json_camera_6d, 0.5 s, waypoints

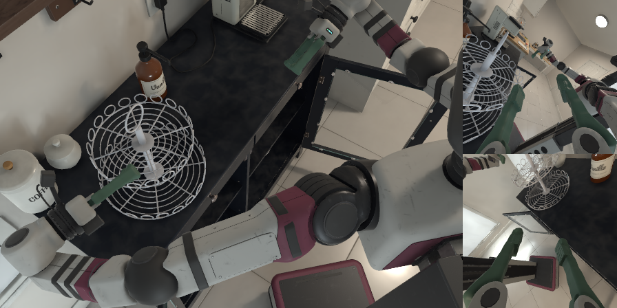R 154 -218 994, -63 74 23, -6 -35 94, 60. L -200 42 781, 72 -58 38, 37 -14 -92, 60. Camera 1916, -1 -51 -86
{"right": {"position": [0.154, -0.218, 0.994], "rotation": [-0.771, -0.579, -0.267, -0.064, -0.346, 0.936], "gripper": 0.060}, "left": {"position": [-0.200, 0.042, 0.781], "rotation": [-0.588, -0.801, -0.114, 0.373, -0.143, -0.917], "gripper": 0.060}}

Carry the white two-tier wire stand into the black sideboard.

{"right": {"position": [0.133, -0.188, 1.011], "rotation": [-0.561, -0.740, 0.372, 0.216, 0.303, 0.928], "gripper": 0.060}, "left": {"position": [-0.226, 0.106, 0.860], "rotation": [-0.923, -0.350, 0.160, -0.033, -0.342, -0.939], "gripper": 0.060}}
